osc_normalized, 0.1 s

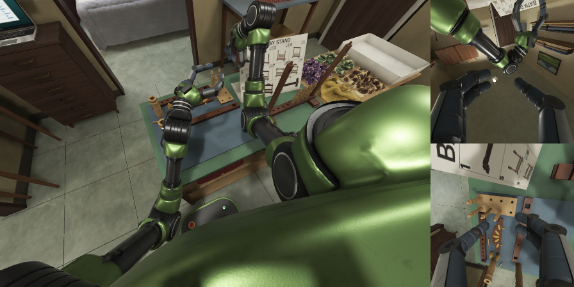R 671 -411 250, 18 0 -98, -97 -18 -17, 44, tips 0 -31 146, 12 30 146, -12 30 146. L 492 -222 362, 24 -94 23, 91 30 27, 39, tips 0 29 145, 12 -28 146, -12 -27 146. Base. Head -26 61. Camera 93 -30 673, 43 -21 -88, -43 -90 0

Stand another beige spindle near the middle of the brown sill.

[0.067, 0.075, -0.121, -0.011, 0.065, 0.061, 0.29, 0.000, 0.000, 0.000, 0.000, 0.000, 0.000, 0.000, 0.000, 0.000, 0.000, 0.000, 0.000, 0.000, 0.000, 0.000, 0.37, 0.000, 0.000, 0.000, 0.000, 0.000, 0.000, 0.000, 0.000, 0.000, 0.000, 0.000, 0.000, 0.000, 0.000]
